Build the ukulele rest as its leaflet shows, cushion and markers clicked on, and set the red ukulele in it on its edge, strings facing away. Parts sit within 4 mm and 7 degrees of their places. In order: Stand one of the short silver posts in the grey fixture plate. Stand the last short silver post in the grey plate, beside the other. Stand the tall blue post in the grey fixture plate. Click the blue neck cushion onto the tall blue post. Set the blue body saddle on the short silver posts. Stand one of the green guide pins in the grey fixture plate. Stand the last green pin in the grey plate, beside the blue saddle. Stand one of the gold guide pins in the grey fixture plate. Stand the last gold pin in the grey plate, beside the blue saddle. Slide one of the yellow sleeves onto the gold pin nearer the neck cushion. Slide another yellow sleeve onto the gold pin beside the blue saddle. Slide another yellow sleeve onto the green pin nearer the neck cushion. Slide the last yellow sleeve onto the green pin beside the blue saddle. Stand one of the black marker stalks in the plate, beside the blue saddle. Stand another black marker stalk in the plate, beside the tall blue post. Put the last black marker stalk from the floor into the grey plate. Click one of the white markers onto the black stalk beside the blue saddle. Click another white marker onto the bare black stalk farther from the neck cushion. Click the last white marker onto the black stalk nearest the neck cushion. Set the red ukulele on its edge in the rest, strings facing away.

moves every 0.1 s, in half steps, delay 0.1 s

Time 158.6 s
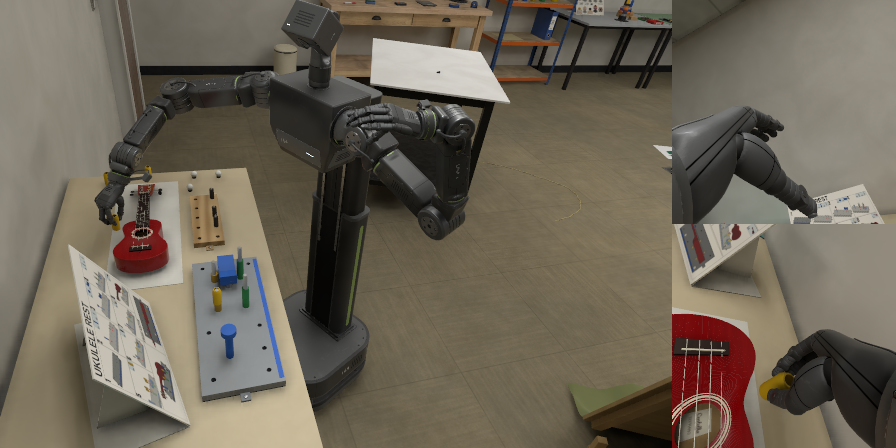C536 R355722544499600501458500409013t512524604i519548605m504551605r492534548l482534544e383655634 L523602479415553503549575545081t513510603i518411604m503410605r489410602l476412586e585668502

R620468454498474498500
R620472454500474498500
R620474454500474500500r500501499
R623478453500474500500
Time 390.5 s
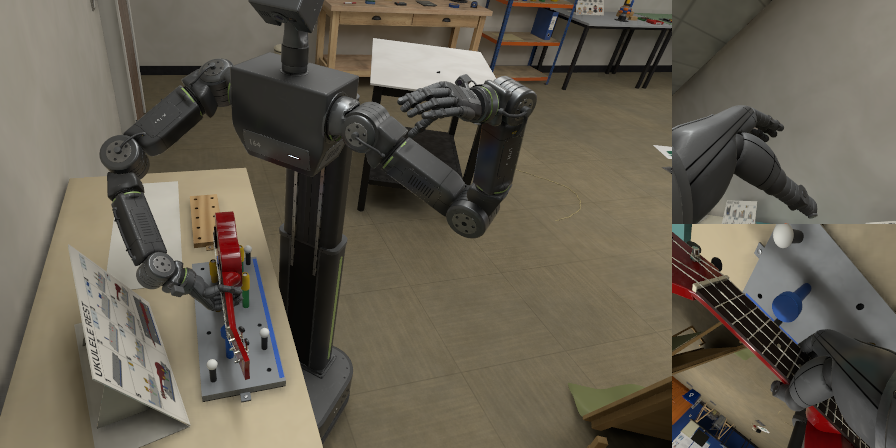C536 R459709462596494526507600495001t513533602i517551604m503542603r490545600l477556591e385647509 L537574431418553481535575557081t513510603i518411604m503410605r489410602l476412586e590640469

R500510502e508502493
R500508502e508504493
R500508502e509506496
R497510503e507506497
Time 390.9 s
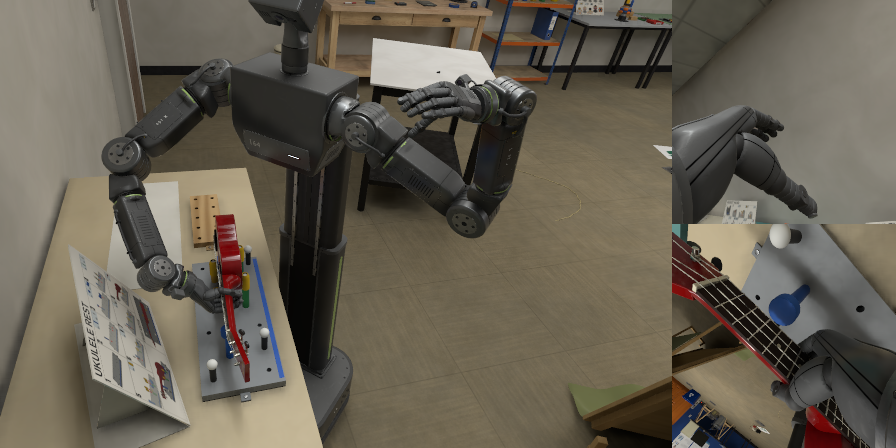C536 R459712462596494526507600495001t513533602i517551604m503542603r490545600l477556591e386648508 L537574431418553481535575557081t513510603i518411604m503410605r489410602l476412586e590640469

R497510503e507506495
R499510504
R499510504
R499510504
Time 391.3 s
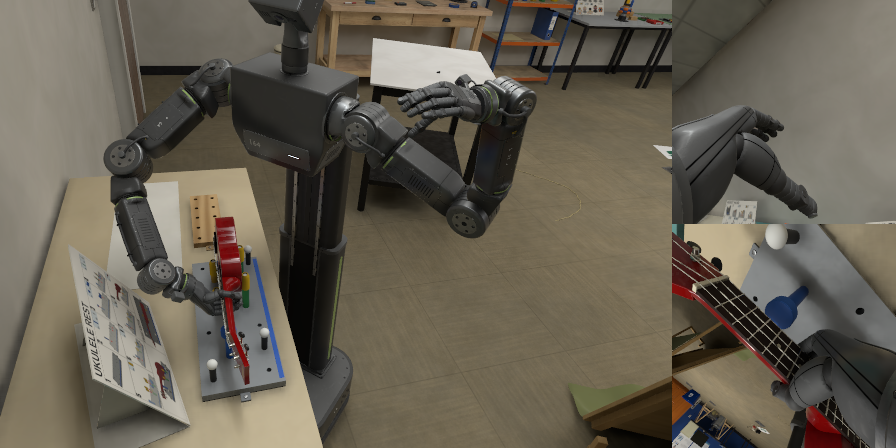C536 R459714462596494526507600495001t513533602i517551604m503542603r490545600l477556591e387649508 L537574431418553481535575557081t513510603i518411604m503410605r489410602l476412586e590640469

R500510502500498500500
R500508502
R500508502
R499508504
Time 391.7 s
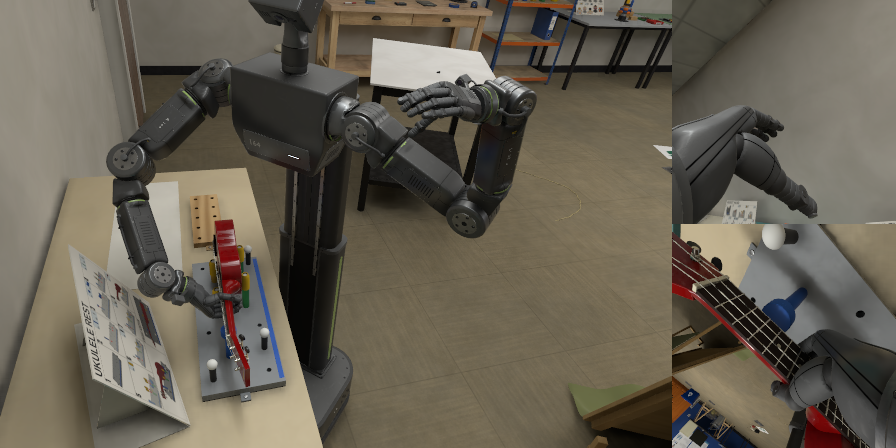C536 R459716461596494527508600494001t514533602i517551604m503542603r490545600l477556591e389651508 L537574431418553481535575557081t513510603i518411604m503410605r489410602l476412586e590640469

R499506504
Rt501521491m501498500r500498499l500498500
hold
hold
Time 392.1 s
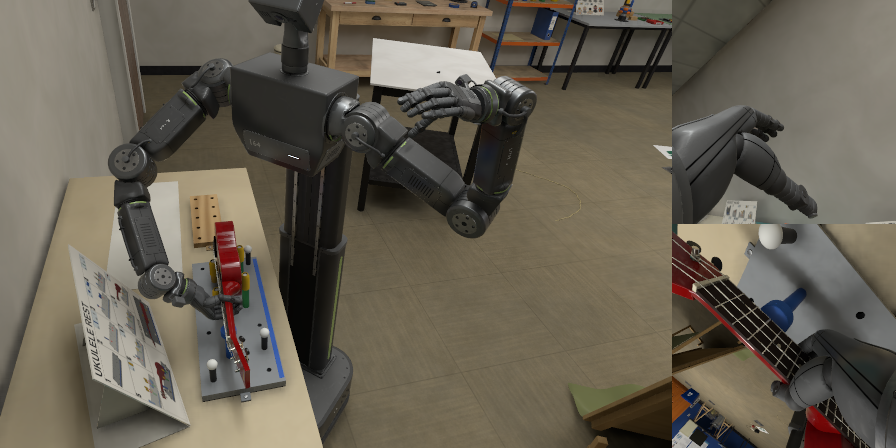C536 R459717462596494527508600494001t513533602i517551604m504542604r490545600l477557591e390652508 L537574431418553481535575557081t513510603i518411604m503410605r489410602l476412586e590640469

hold
R500498502502500502500
R499500504501498504500
R499500504499498504500i500490497r500499500
R499502504
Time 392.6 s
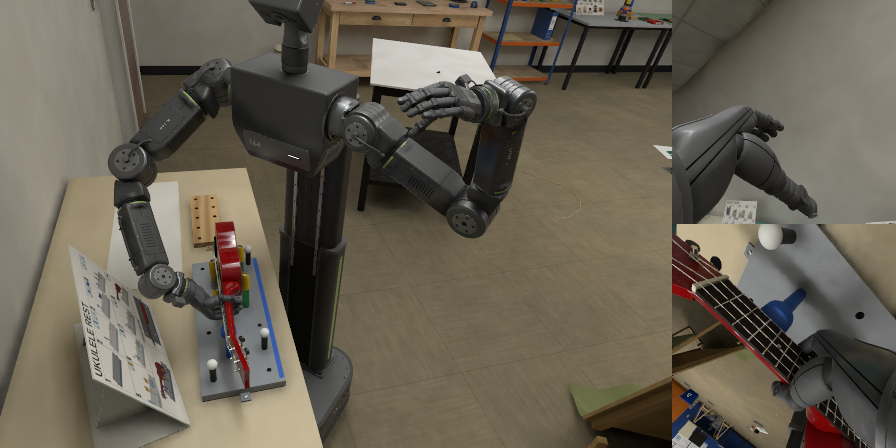C536 R459717462596495527507600495001t513533602i517550604m504542604r489545600l477557591e390651508 L537574431418553481535575557081t513510603i518411604m503410605r489410602l476412586e590640469

R499504504498500502500
R499504504496500501500
R499504504494500501500
R500504502
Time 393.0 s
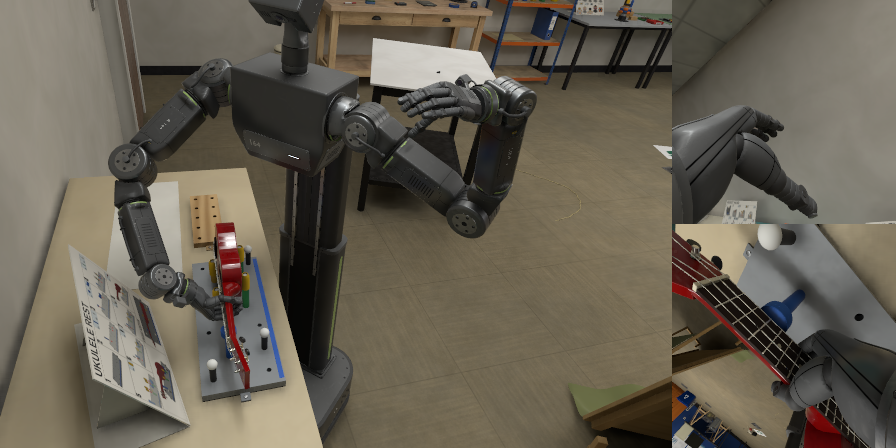C536 R459718462596496528506600493001t513533602i517550603m504542604r489546601l477557591e390652508 L537574431418553481535575557081t513510603i518411604m503410605r489410602l476412586e590640469

R500504502496500501500l501497499
R500502502495500503500
R499502504495502505500
hold
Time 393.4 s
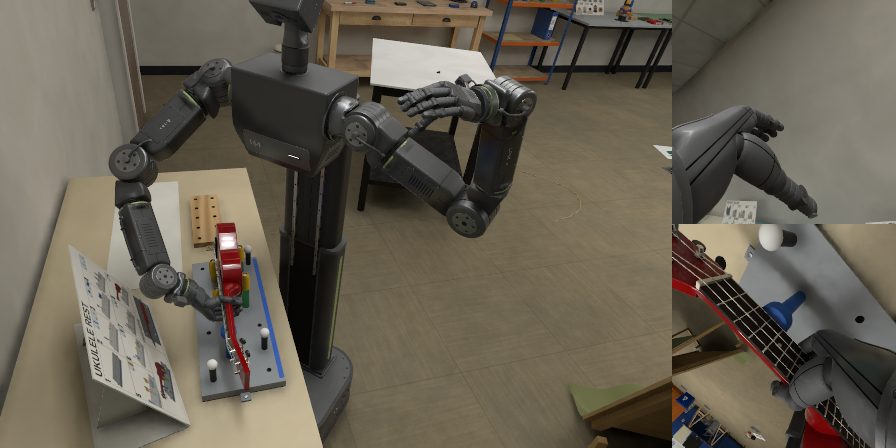C536 R459719462596497528505599491001t514532602i517550603m504541604r489545600l477555591e390652508 L537574431418553481535575556081t513510603i518411604m503410605r489410602l476412586e590640469

R500502502497500503500
hold
hold
hold
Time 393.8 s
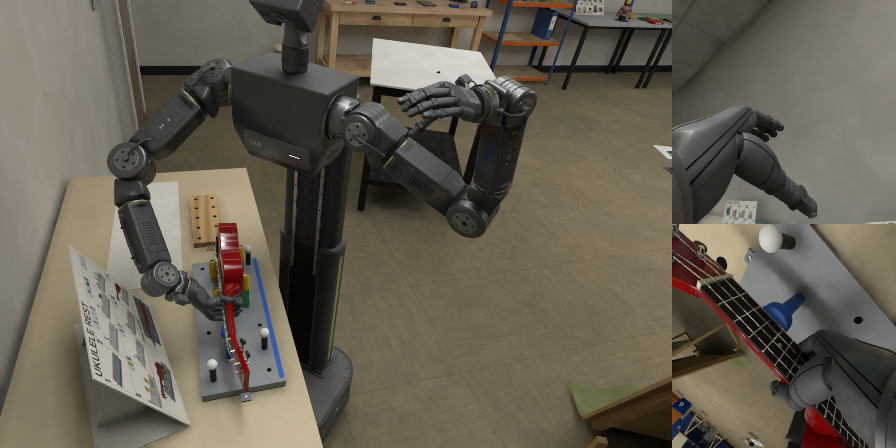C536 R459719462596500527503599490001t514532602i517550603m504541604r489545600l477555590e389651508 L537574431418553481535575556081t513510603i518411604m503410605r489410602l476412586e590640469

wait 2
Rt499519492i500493498m500499499
Rt498512496i501497500m500502500
Rt498508498i501500501m500503501r500501501l501500501
Rt498505499i500501501l501501501
Rt498504499i500501500m500500499r500502501
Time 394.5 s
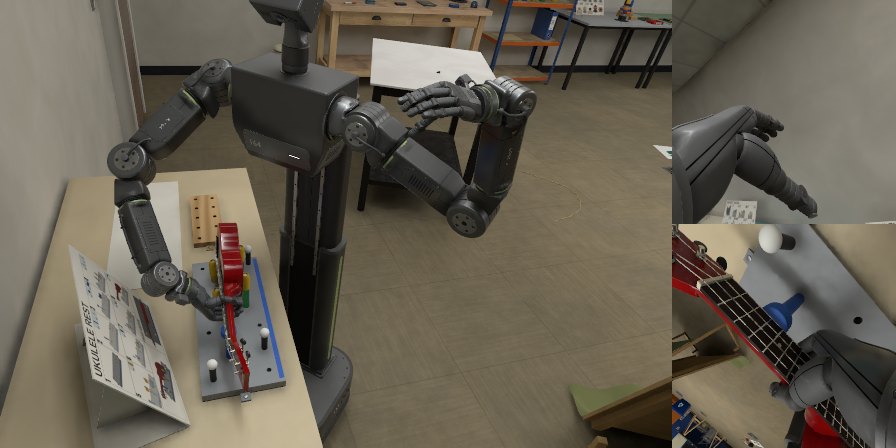C536 R459719462596500527502599490005t514530603i518552605m504543605r489545601l477555591e389651508 L537574431418553481535575556081t513510603i518411604m503410605r489410602l476412586e590640469

R499500504t498503499m499500499l500501500
Rt499502500
Rt499502500
R500498502500500500500t499502500m500501501
Ri500500501
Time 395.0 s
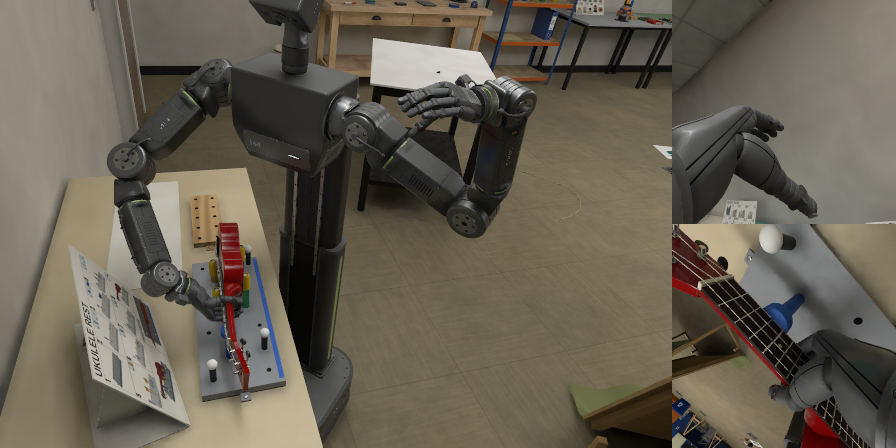C536 R459719462596500527503599489008t513528604i518554604m503544604r489547602l477556591e389651508 L537574431418553481535575557081t513510603i518411604m503410605r489410602l476412586e590640469

Rt499503499
hold
R500498502500500500500
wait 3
R499498504500500500500
hold
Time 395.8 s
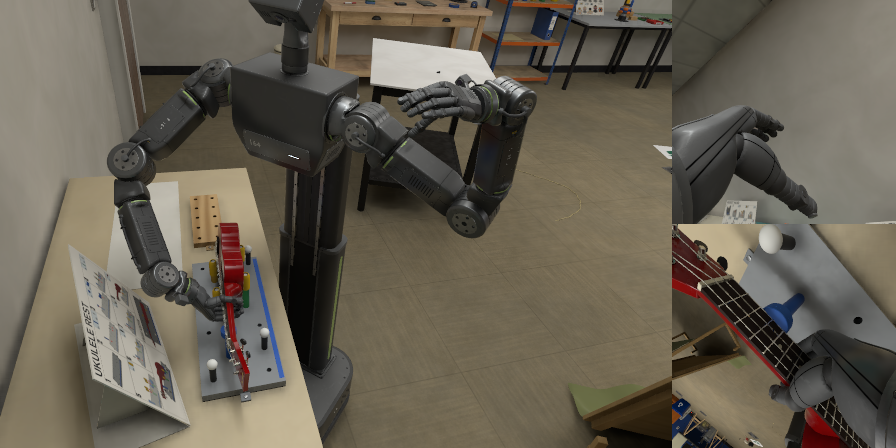C536 R459719462596500527502599490009t513528604i518556606m503545605r489547602l477556591e389651508 L537574431418553481535575557081t513510603i518411604m503410605r489410602l476412586e590640469

hold
R500498502
Rt500502500i500498499
R500500502498500500500t500501500i500499500
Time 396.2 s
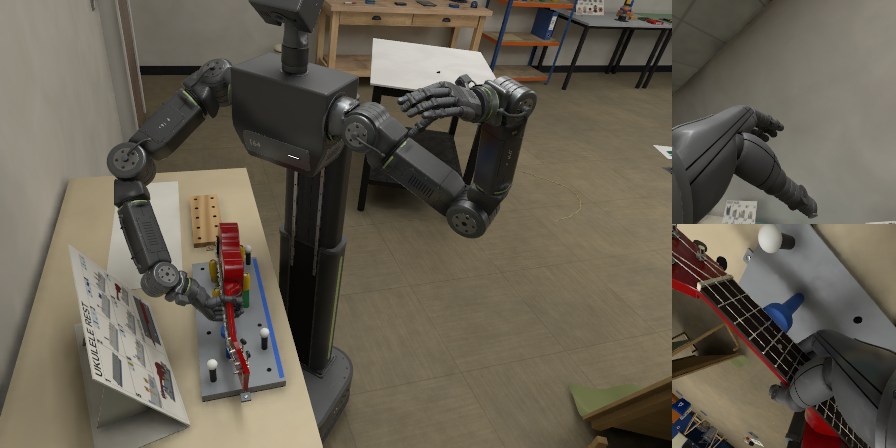C536 R459719462596500527502600491009t513529604i518556606m503545605r489547602l477557591e389651508 L537574431418553481535575557081t513510603i518411604m503410605r489410602l476412586e590640469

R499502504496500499500t500501500i500500501
Rt500499500i500501501m500501500r500501500l500501500
Rt500499500i500502500m500502500r500502500l500502500
Rt500498499i500502499m500503500r500503500l500503500
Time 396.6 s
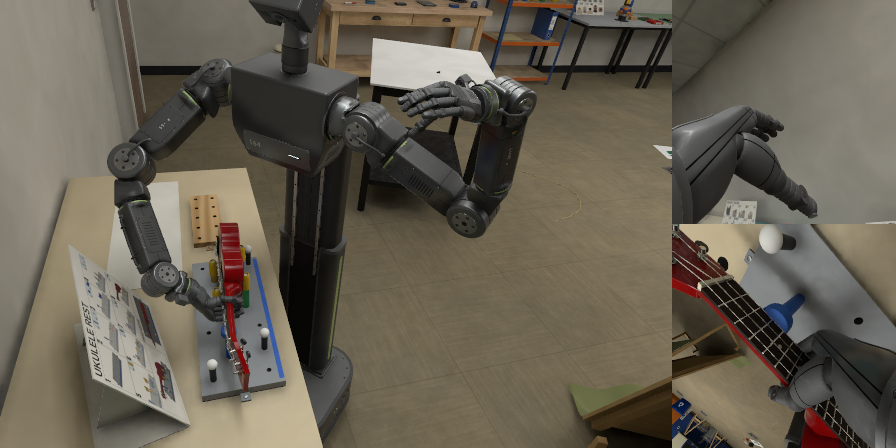C536 R459719462596500527503599489011t513527604i518557606m503545605r489547602l477557591e389651508 L537574431418553481535575556081t513510603i518411604m503410605r489410602l476412586e590640469

R497500503t499498499i500503499m500504500r500504500l500504500
Rt499491500i500508500m500512501r500512500l500508500
Rt499485501i500512500m500515501r500512501l500513500
Rt500482501i500515500m500518501r500516501l500515500
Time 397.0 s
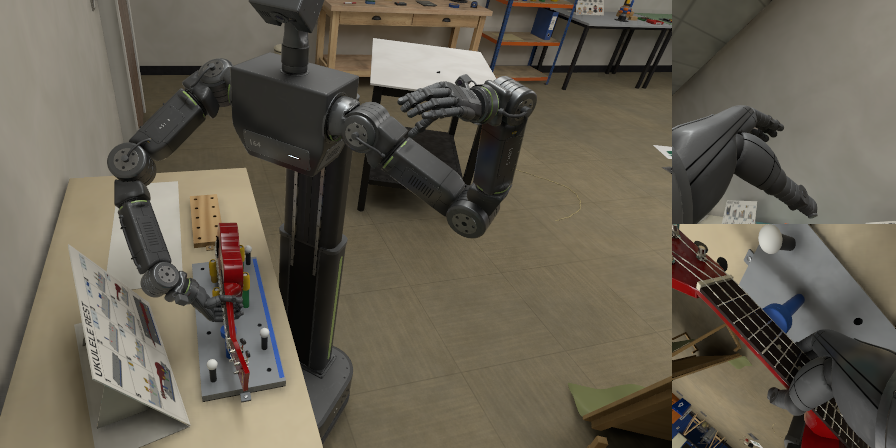C536 R459719462596500527503599489019t513523604i518560605m503550605r489553602l477561591e389651508 L537574431418553481535575557081t513510603i518411604m503410605r489410602l476412586e590640469

Rt500484501i500514500m500520500r500517501l500514498
Ri500508500r500514500l500507499
Rt500495500i500501500l501501500
hold
